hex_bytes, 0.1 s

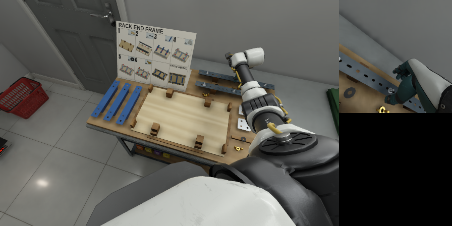R 378 631 660, 0 100 -1, 31 0 95, 61, tips 15 -2 124, 22 81 129, 4 67 125, -13 74 122, -27 76 109. Base. Head -26 57. Camera 709, 0 84 54, 100 0 0

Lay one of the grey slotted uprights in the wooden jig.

7FC80183B8008008005BC800800800800800800800800800800800800800800800800800800800800
